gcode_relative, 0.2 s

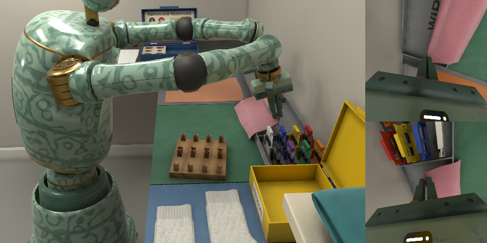R 705 -118 83, 26 1 -97, -97 -2 -26, 7. L 703 97 84, 26 1 -97, -97 -1 -26, 2. Base. Camera 412 -1151 595, 0 89 -46, 100 -1 -2

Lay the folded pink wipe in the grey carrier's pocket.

T1 G91 G1 X18.5 Y-0.4 Z-18.5 A0.2 B-2.9 C0.0 S6.0
T2 G91 G1 X18.4 Y0.3 Z-17.5 A-0.4 B-2.7 C0.0 S0.0
